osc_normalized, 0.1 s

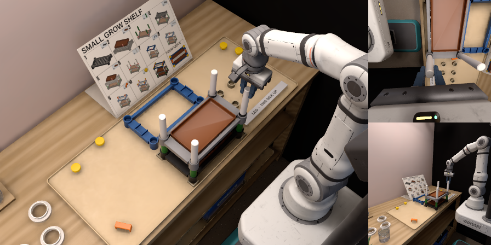R 389 -84 260, 0 0 -100, 100 9 0, 21. Base. Camera -27 625 1286, 39 -40 -83, -71 -70 0

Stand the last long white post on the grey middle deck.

[0.005, 0.004, -0.006, 0.000, 0.000, 0.000, 0.84, 0.000, 0.000, 0.000]
